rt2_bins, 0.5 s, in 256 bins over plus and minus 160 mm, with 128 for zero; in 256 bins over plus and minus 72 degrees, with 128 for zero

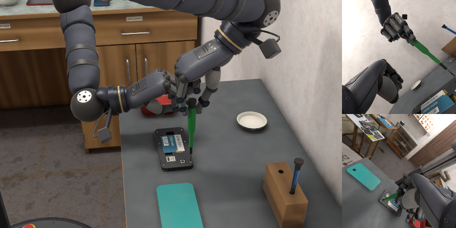R 501 -150 1022, -7 4 -100, -95 -31 5, 1, tips 14 38 124, 15 62 125, 7 45 62, -10 43 56, -21 40 52. L 490 -36 961, 83 26 -49, -51 2 -86, 0, tips 21 -44 81, 17 -48 124, 6 -44 74, -10 -40 66, -23 -38 60. Base. Camera 509 -868 1489, -6 83 -56, 100 7 -1

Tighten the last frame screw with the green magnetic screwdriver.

0 128 129 127 128 128 128 255 128 128 128 128 128 128 128 128 128 128 128 128 128 128 128 128 128 128 128 128 128 255 128 128 128 128 128 128 128 128 128 128 128 128 128 128 128 128 128 128
